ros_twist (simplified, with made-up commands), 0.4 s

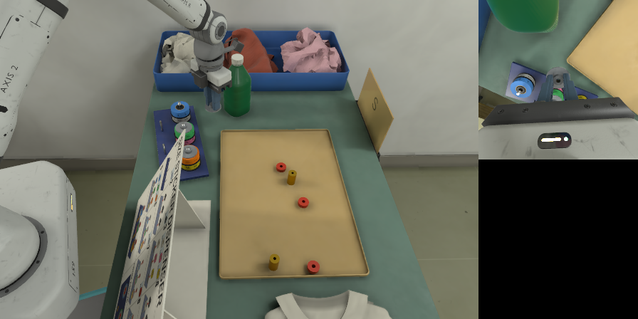R 548 337 104, 0 -1 -100, 41 -91 1, 18. Base. Camera 365 -398 720, 22 62 -75, 95 -32 1

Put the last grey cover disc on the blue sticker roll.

twist: {linear: {x: -0.157, y: 0.139, z: 0.004}, angular: {x: 0.00, y: 0.00, z: 0.05}}
gripper: {position: 0.013}
cmd_vel: {linear: {x: 0.000, y: 0.000}, angular: {z: 0.000}}
